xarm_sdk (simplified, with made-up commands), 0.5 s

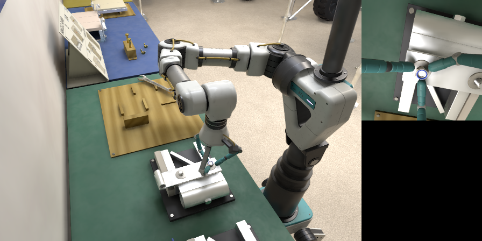R 419 40 58, 0 0 -100, 97 -24 0, 25, tips 0 -19 167, 16 9 167, -16 9 167. Base. Camera 658 509 730, -21 -72 -66, -96 28 0
arm.set_servo_cartesian([418.9, 40.2, 57.7, -180.0, -0.2, 76.3])
arm.set_gripper_position(122)
arm.move_thumb(0.0, -19.1, 167.4)
arm.move_index(16.4, 9.2, 167.1)
arm.move_middle(-16.4, 9.3, 167.4)
base.move(0.0, 0.0, 0.0)

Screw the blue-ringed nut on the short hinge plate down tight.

arm.set_servo_cartesian([418.5, 39.6, 57.6, -179.8, 0.0, 149.6])
arm.set_gripper_position(121)
arm.move_thumb(0.0, -19.0, 167.4)
arm.move_index(15.7, 9.2, 166.9)
arm.move_middle(-16.5, 9.4, 167.3)
